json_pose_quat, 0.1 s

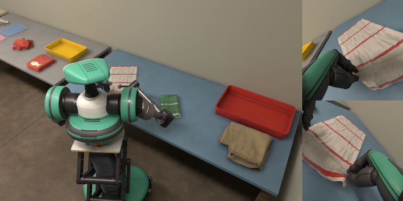R 509 -126 55, 12 8 -99, 98 13 13, 0, tips 16 41 124, 23 54 127, 4 50 126, -13 47 122, -28 49 109. L 536 69 55, 14 -10 -99, -99 5 -14, 0, tips 15 -37 125, 22 -52 126, 3 -50 124, -13 -47 122, -28 -49 109. Base. Camera -891 -403 1296, 73 7 -68, 6 -100 -3
{"right": {"position": [0.509, -0.126, 0.055], "rotation": [0.020, 0.654, 0.753, 0.071], "gripper": 0.000, "thumb": [0.016, 0.041, 0.124], "index": [0.023, 0.054, 0.127], "middle": [0.004, 0.050, 0.126], "ring": [-0.013, 0.047, 0.122], "little": [-0.028, 0.049, 0.109]}, "left": {"position": [0.536, 0.069, 0.055], "rotation": [0.017, -0.683, 0.725, -0.083], "gripper": 0.000, "thumb": [0.015, -0.037, 0.125], "index": [0.022, -0.052, 0.126], "middle": [0.003, -0.050, 0.124], "ring": [-0.013, -0.047, 0.122], "little": [-0.028, -0.049, 0.109]}, "base": [0.000, 0.000, 0.000]}

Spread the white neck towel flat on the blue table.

{"right": {"position": [0.507, -0.126, 0.055], "thumb": [0.018, 0.057, 0.115], "index": [0.020, 0.046, 0.122], "middle": [0.004, 0.054, 0.124], "ring": [-0.014, 0.059, 0.123], "little": [-0.030, 0.060, 0.110]}, "left": {"position": [0.534, 0.069, 0.055], "thumb": [0.017, -0.054, 0.116], "index": [0.020, -0.047, 0.122], "middle": [0.004, -0.055, 0.124], "ring": [-0.014, -0.059, 0.123], "little": [-0.030, -0.060, 0.110]}}
